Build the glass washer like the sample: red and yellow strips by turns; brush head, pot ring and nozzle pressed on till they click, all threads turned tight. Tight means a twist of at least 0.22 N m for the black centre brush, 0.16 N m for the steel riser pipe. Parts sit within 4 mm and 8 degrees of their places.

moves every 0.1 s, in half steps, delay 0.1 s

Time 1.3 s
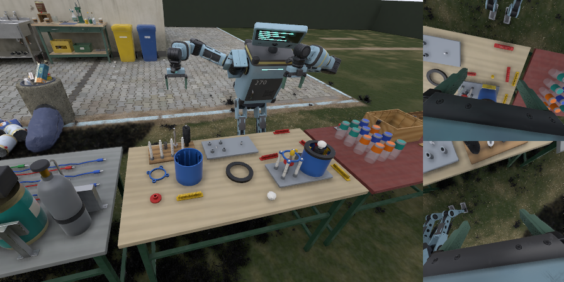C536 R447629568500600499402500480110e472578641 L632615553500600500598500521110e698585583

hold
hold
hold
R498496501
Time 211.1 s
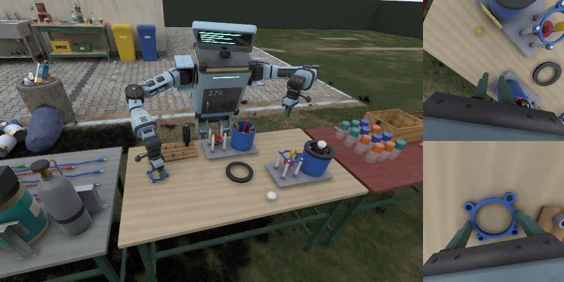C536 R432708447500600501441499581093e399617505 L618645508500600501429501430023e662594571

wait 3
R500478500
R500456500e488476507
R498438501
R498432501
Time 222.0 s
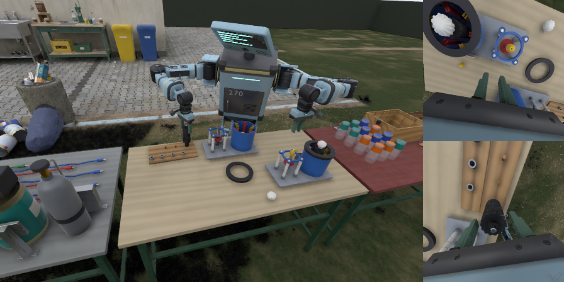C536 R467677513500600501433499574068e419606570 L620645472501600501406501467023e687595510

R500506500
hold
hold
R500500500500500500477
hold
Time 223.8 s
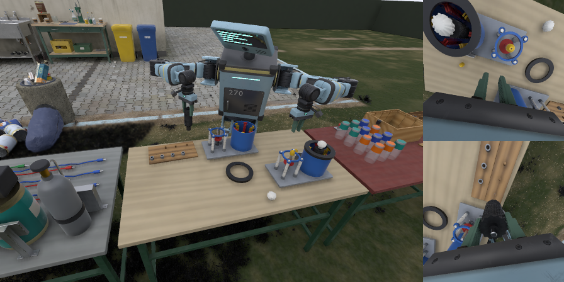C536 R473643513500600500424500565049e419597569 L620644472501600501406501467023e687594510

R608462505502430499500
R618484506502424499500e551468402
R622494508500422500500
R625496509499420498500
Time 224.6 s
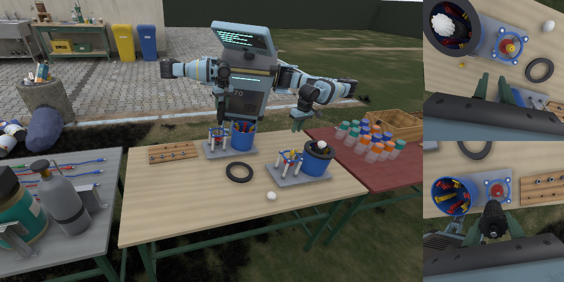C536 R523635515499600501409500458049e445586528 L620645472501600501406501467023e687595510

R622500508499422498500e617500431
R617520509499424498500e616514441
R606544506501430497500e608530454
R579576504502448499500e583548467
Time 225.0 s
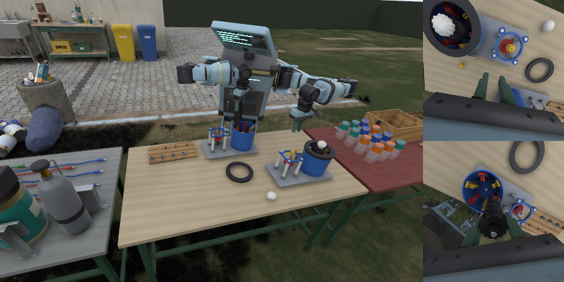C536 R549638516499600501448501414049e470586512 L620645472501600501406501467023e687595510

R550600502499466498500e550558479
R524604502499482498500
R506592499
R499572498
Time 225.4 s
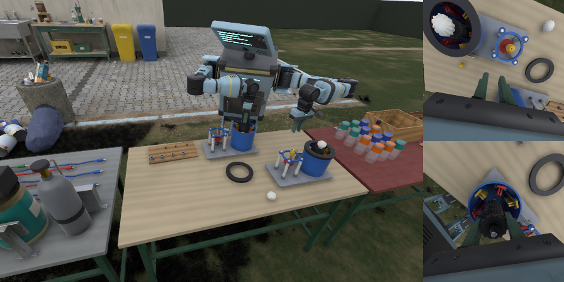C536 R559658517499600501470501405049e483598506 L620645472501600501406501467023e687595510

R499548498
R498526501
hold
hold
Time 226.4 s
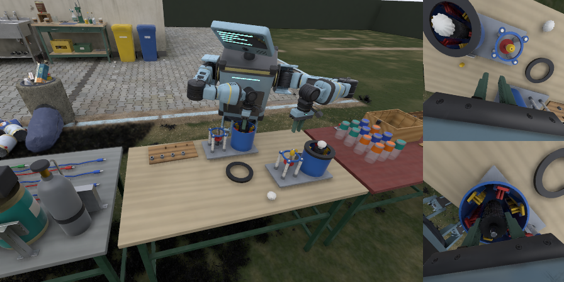C536 R559668517499600501469501405049e484605506 L620645472501600501406501467023e687595510

R500508500
R500508500
R500510500
R500510500
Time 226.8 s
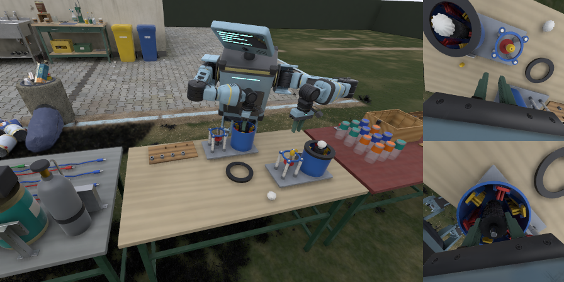C536 R559670517499600500469500405049e484606506 L620645472501600501406501467023e687595510

R500510500
R500510500
R500508500
hold
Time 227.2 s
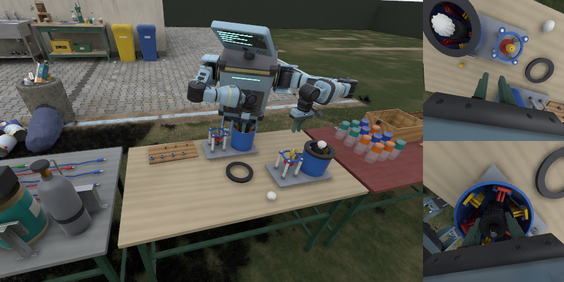C536 R559672517499600501469500405049e484607506 L620645472501600501406501467023e687595510

hold
R500504500500546500500
R500504500500592500500
R500504500500610500500
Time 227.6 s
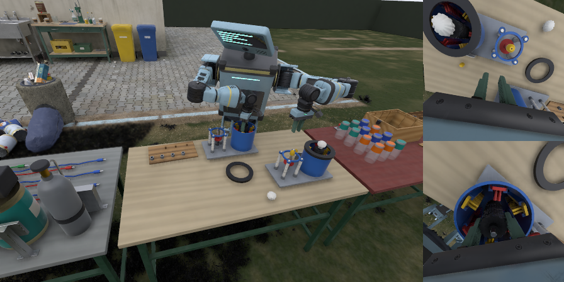C536 R559672517499600501448500415049e484608506 L620645472501600501406501467023e687595510

R500504500500612500500
R500504500500612500500
R500504500500612500500e503508501
R500504500500612500500
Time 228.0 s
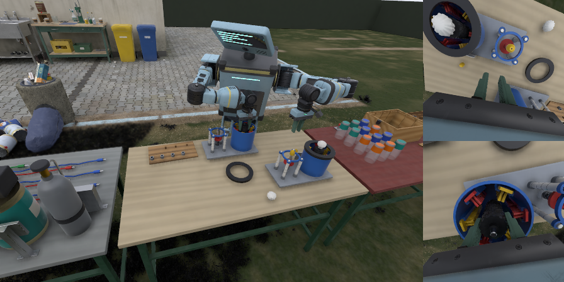C536 R559672517499600501402499482049e483611506 L620645472501600501406501467023e687595510

R500502500500610500500
R500502500500612500500
R500502500500612500500
R500502500500612500500
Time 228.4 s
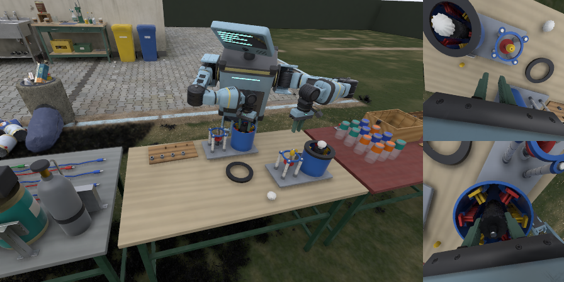C536 R559672517499600500421499561049e483613506 L620645472501600501406501467023e687595510

R500502500500610500500
R500502500500612500500
R500502500500612500500
R500502500500612500500
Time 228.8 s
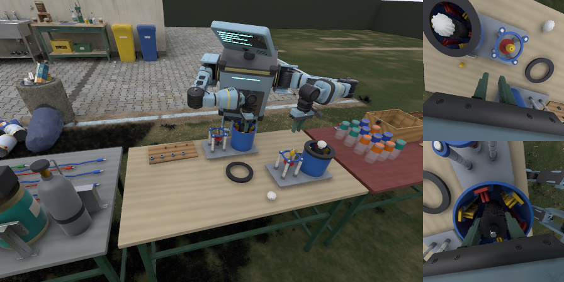C536 R559672517499600500492500600049e483617507 L620645472501600501406501467023e687595510

R500502500500612500500
R500502500500612500500e502514503
R500502500500612500500
R500502500500610500500
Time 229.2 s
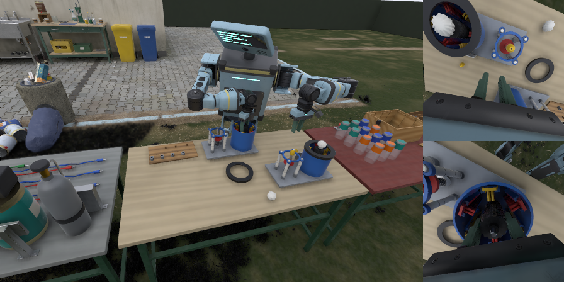C536 R559672517499600500569501572049e483620508 L620644472501600501406501467023e687595510

R500502500500610500500
R500502500500610500500
R500502500500610500500
R500502500500610500500
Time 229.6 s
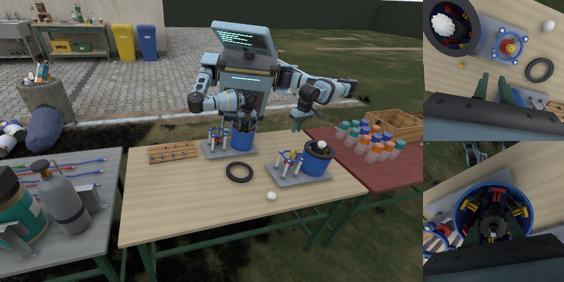C536 R559673517499600500600501497049e483625509 L620645472501600501406501467023e687595510

R502502499500610500500
R502502499500610500500
R500502500500604500500e501520506
R500502500500564500500
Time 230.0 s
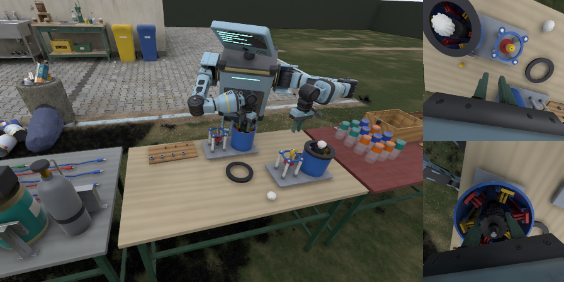C536 R559673517499600500566501425049e484631510 L620645472501600501406501467023e687595510

R500502500500524500500
hold
hold
R502502499500450500510e494460487
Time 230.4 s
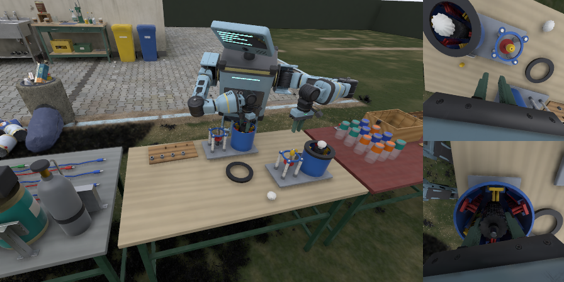C536 R559673517499600500550501413049e484632511 L620645472501600501406501467023e687595510

R502502499500402500509
R500502500500386500500
R500500500500384500500
R500500500500386500500
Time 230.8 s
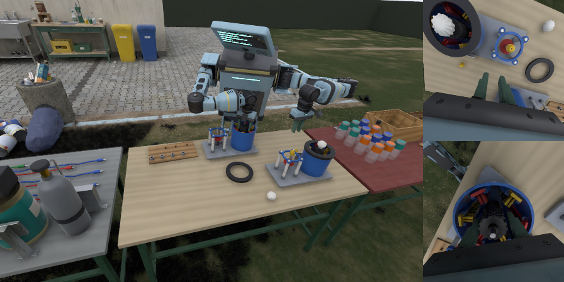C536 R559673517499600500593501464058e484625509 L620645472501600501406501467023e687595510

R500500500500386500500
R500500500500386500500
R500500500500384500500
R500498500500388500500
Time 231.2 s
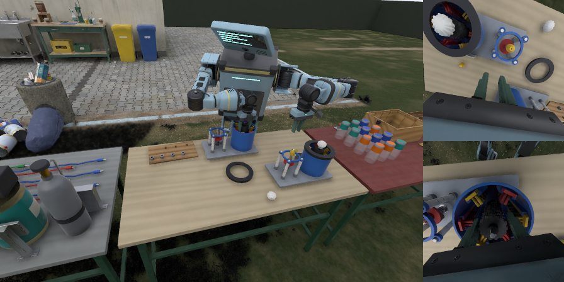C536 R559673517499600500587501549058e483621508 L620645472501600501406501467023e687595510

R500500500502386499500e500476496
R500500500502384499500
R500500500500386500500
R500500500500388500500
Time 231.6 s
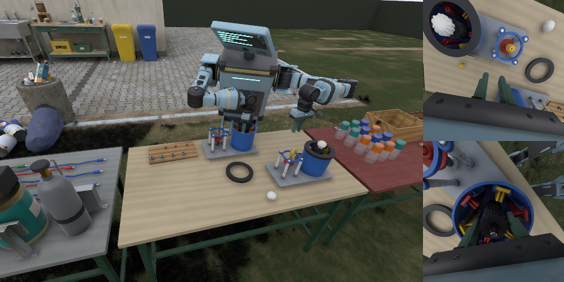C536 R559673517499600500519500598058e483616507 L620645472501600501406501467023e687595510

R500500500500388500500
R500500500500386500500
R500500500500384500500
R500500500500384500500
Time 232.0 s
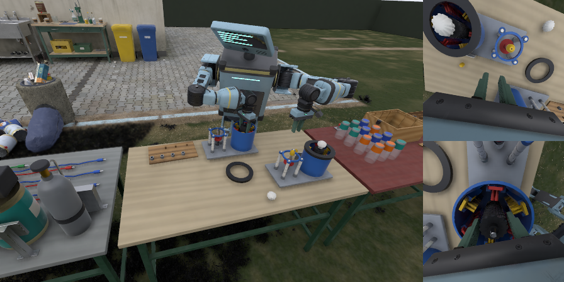C536 R559673517499600500438499578058e484613506 L620645472501600501406501467023e687595510

R500500500500386500500
R500500500500386500500
R500500500501386502500
R500500500501386502500
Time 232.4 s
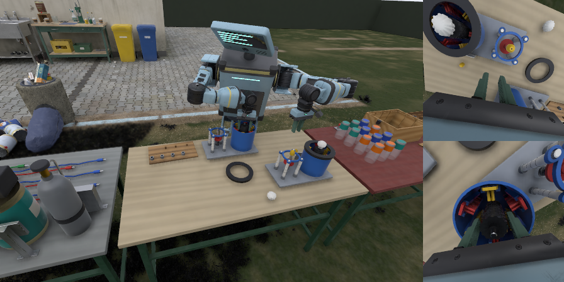C536 R559673517499600500400499503058e484610506 L620645472501600501406501467023e687595510

R500500500502386499500e502482499
R500500500502388499500
R500500500500386500500
R500500500500386500500
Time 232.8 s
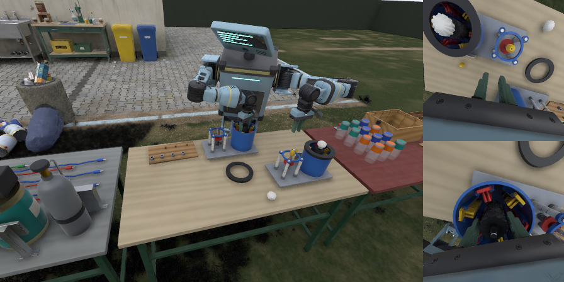C536 R559673517499600501432500426058e484607506 L620645472501600501406501467023e687595510

R500500500500394500500
R500500500500432500500
hold
hold
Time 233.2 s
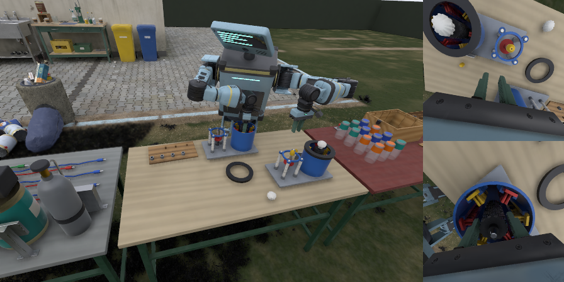C536 R559673517499600501488500401058e484605506 L620645472501600501406501467023e687595510

R500500500500500500500
hold
R500500500500508500489
R500500500500548500500
R500500500500592500500
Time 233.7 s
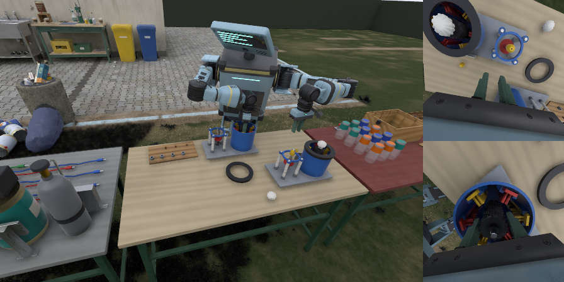C536 R559673517499600500481500402050e484605506 L620645472501600501406501467023e687595510

R500500500500610500500
R500500500500614500500
R500500500500614500500e498504501
R500500500498614501500
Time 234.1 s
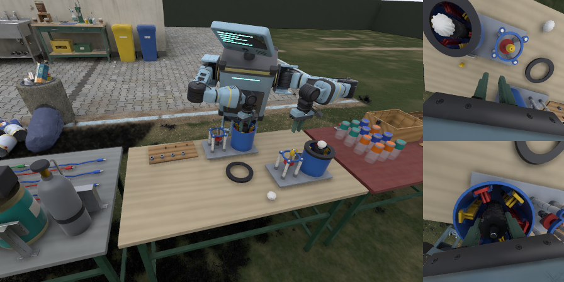C536 R559673517499600501415500447049e484608506 L620645472501600501406501467023e687595510

R500500500498614501500
R501500502500614500500
R501500502500614500500
R501500502500614500500
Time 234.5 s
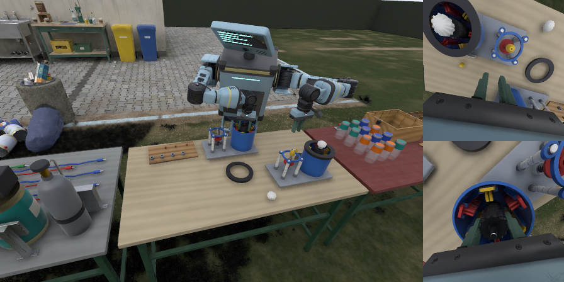C536 R559673517499600500405499531049e484610506 L620645472501600501406501467023e687595510

R501500502500614500500
R501500502500614500500
R501500502500614500500
R503500501500616500500
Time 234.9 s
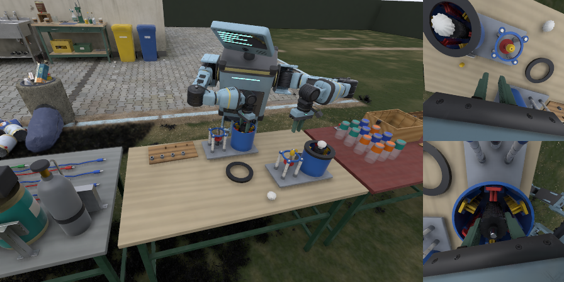C536 R559673517499600500461499592049e483613506 L620645472501600501406501467023e687595510

R502500499500614500500e501510502
R502500499500614500500
R502500499500614500500
R502500499500614500500
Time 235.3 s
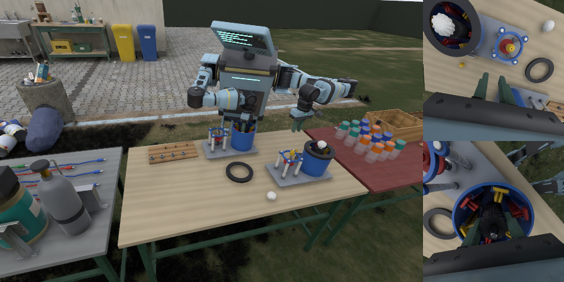C536 R559673517499600501545500589049e483616507 L620644472501600501406501467023e687595510

R502500499500616500500
R502500499500616500500
R502500499500614500500
R502500499498612501500
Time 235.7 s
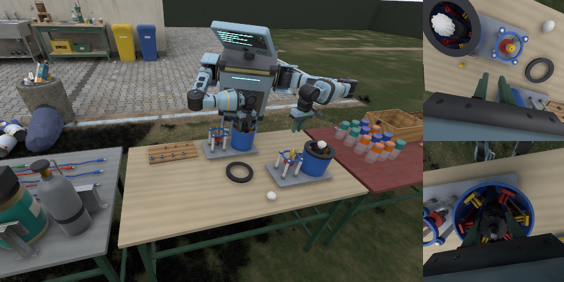C536 R559673517499600501597501523049e483621508 L620645472501600501406501467023e687595510

R502500499500614500500e502516503
R501500497500614500500
R502500499500614500500
R499500498500606500500
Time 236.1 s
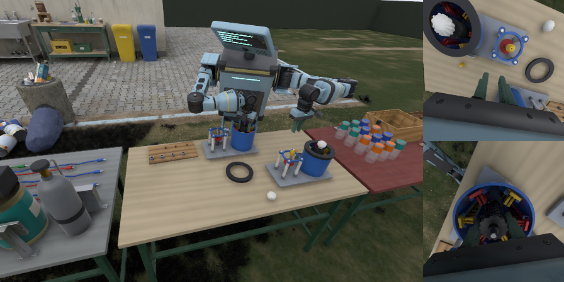C536 R559673517499600500581501441049e483625509 L620645472501600501406501467023e687595510

R499500498500566500500
R500498500500524500500
hold
hold
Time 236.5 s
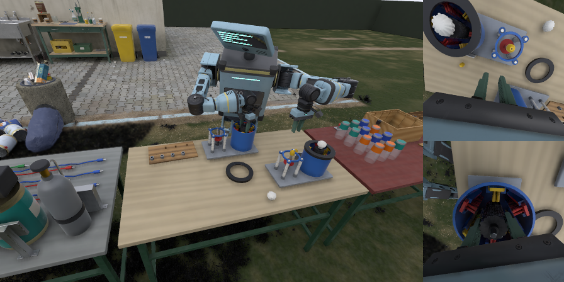C536 R559673517499600500551501414049e484629510 L620645472501600501406501467023e687595510

hold
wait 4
R499496498500452500509
R500496500500404500500
R500498500500386500500
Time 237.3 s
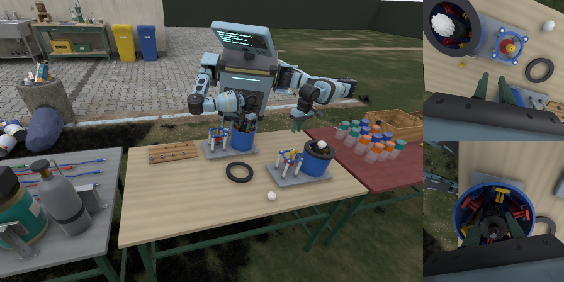C536 R559673517499600500570501429056e483628509 L620645472501600501406501467023e687595510

R500500500500384500500
R499500498500386500500
R500500500500388500500
R500500500500386500500
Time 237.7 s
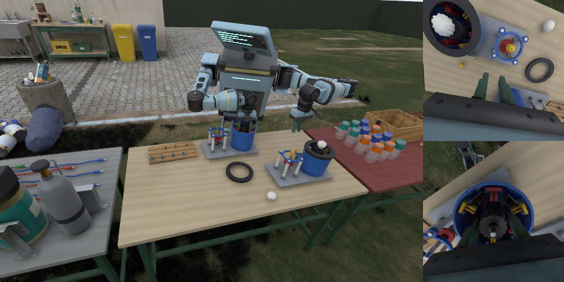C536 R559673517499600500600501507058e483623508 L620645472501600501406501467023e687595510

R501500502500384500500e501474495
R500500500500386500500
R500500500500384500500
R500500500500386500500
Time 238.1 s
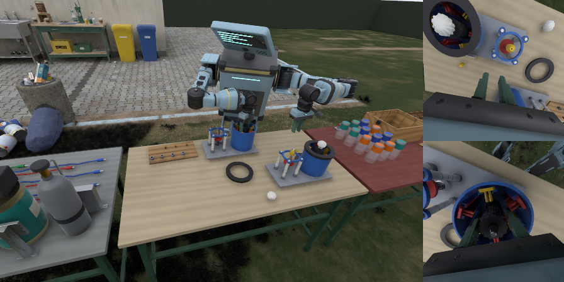C536 R559673517499600500558500581058e483618507 L620645472501600501406501467023e687595510

R500500500500386500500
R500500500500388500500
R500500500500388500500
R500500500500386500500
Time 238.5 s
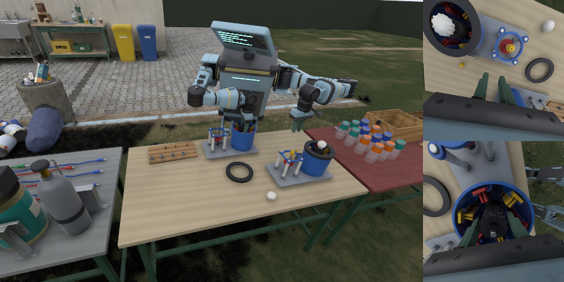C536 R559673517499600500476500597058e483614506 L620645472501600501406501467023e687595510

R500500500501386502500
R500500500501386502500
R500500500502384499500
R500500500502386499500
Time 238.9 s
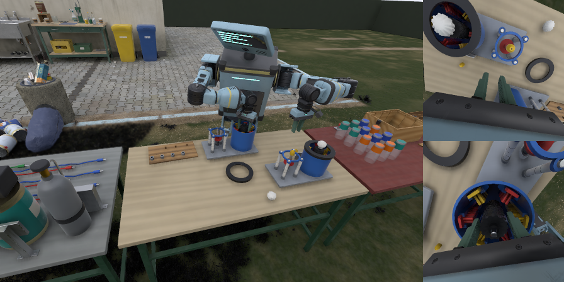C536 R559673517499600500411499545058e484611506 L620645472501600501406501467023e687595510

R500500500500386500500
R500500500500386500500e503480498
R500500500500384500500
R500500500500386500500
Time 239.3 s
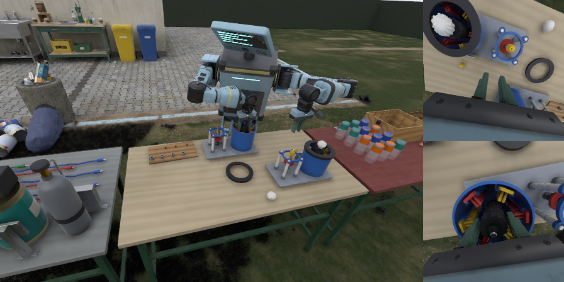C536 R559673516499600500408499460058e484608506 L620645472501600501406501467023e687595510

R499500503500386500500
R500500500500386500500
R500500500500394500500
R500500500500434500500
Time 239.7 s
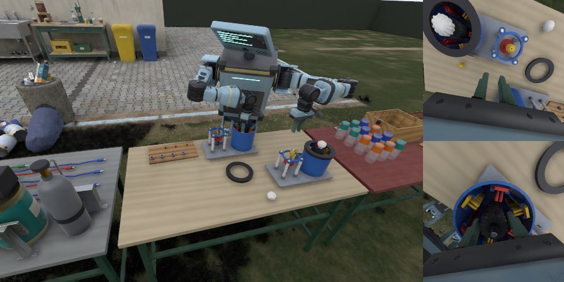C536 R559673517499600500470500405058e484606506 L620645472501600501406501467023e687595510

hold
hold
hold
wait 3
R500502500
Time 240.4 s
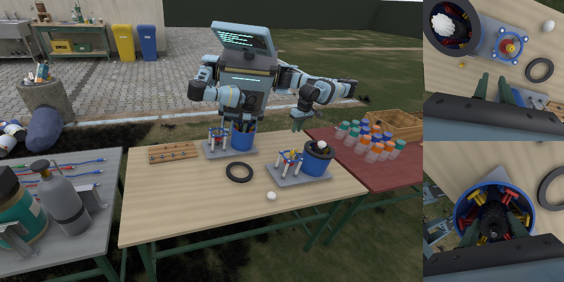C536 R559673517499600500489500401058e484605506 L620645472501600501406501467023e687595510

hold
hold
hold
R500500500500548500489
R500500500500596500500
